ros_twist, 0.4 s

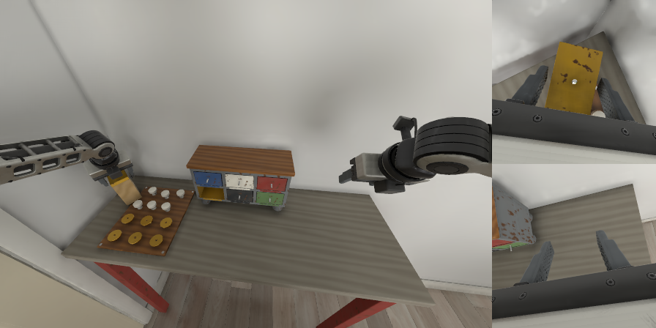R 472 -216 236, 56 2 -83, 5 -100 0, 62. L 501 553 105, 28 38 -88, 81 -59 0, 72. Base. Camera 125 14 527, 78 12 -62, 16 -99 0

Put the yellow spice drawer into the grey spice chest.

right_twist: {linear: {x: 0.000, y: 0.000, z: 0.000}, angular: {x: 0.00, y: 0.00, z: 0.00}}
right_gripper: {position: 0.062}
left_twist: {linear: {x: 0.000, y: 0.000, z: -0.001}, angular: {x: 0.00, y: 0.00, z: 0.00}}
left_gripper: {position: 0.046}
cmd_vel: {linear: {x: 0.000, y: 0.000}, angular: {z: 0.000}}
